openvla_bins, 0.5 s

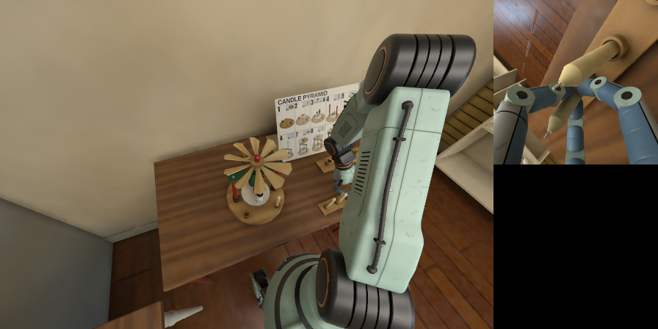R 426 117 739, 44 76 48, -27 -40 87, 9, tips 0 -11 145, 10 5 146, -14 7 146. Base. Camera 725, 0 -58 -82

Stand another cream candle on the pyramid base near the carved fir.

128 121 118 128 128 128 0 128 124 131 132 131 132 124 131 131 128 128 128
